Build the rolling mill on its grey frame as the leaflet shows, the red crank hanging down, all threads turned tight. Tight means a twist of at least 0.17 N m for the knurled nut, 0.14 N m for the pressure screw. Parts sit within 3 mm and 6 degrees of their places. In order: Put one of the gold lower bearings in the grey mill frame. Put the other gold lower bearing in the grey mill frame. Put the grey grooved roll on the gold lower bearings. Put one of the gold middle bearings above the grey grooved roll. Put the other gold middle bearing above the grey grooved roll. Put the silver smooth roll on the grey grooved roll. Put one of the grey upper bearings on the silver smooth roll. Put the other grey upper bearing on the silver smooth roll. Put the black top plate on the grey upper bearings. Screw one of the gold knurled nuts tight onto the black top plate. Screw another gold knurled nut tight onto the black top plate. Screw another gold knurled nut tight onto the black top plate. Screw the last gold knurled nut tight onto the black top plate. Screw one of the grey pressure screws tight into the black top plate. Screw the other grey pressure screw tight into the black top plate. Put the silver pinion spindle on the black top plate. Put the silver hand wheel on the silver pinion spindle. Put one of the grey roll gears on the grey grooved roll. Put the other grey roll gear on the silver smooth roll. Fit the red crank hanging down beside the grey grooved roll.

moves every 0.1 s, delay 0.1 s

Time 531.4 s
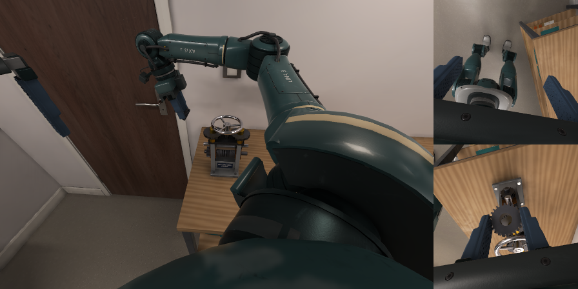C541 R468577379533594498507500600038e523527359 L434533286500600500558500581110e405491219 E446541

R505535500499500483500e472502498
R505538500499500482500
R505540499499500481500
R505539499499500481500
R507535499499500483500
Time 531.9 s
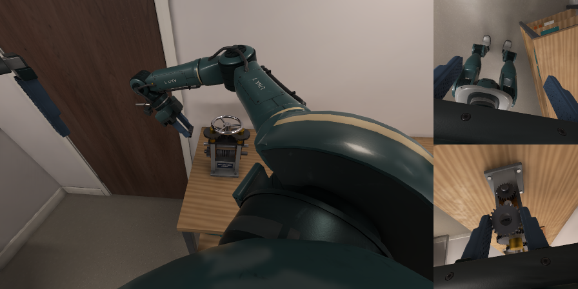C541 R471598378563578496508500600038e505534357 L434533286500600500558500581110e405491219 E446541

R509528499499500487500
R511519499499500491500
R512511499500500495500
R510505499500500497500
R507501499
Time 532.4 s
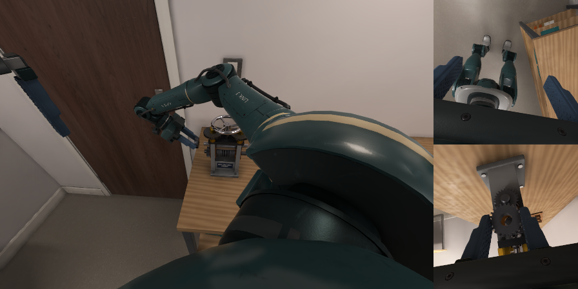C541 R477608378574567495507499600038e500540356 L434533286500600500558500581110e405491219 E446541

R504499500
hold
hold
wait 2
R500501500501499499500
R502502500
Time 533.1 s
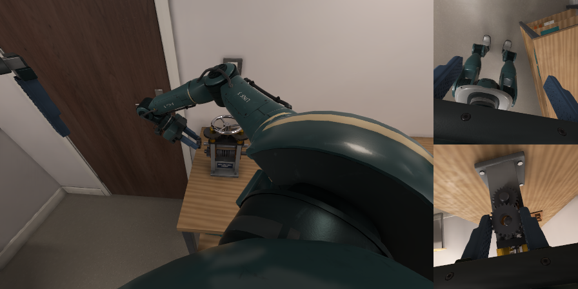C541 R478608378575566495507499600038e501540356 L434533286500600500558500581110e405491219 E446541

R504502500500500499500
R506500500
R506499499
R505499499
R505500500
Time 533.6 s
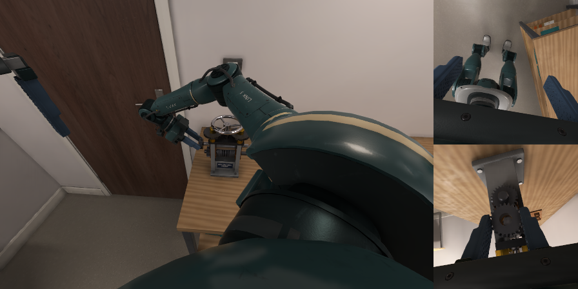C541 R480608378575566496507499600038e503540357 L434533286500600500558500581110e405491219 E446541

R505500500
R506499499
R506499499
R505500500
R505500500
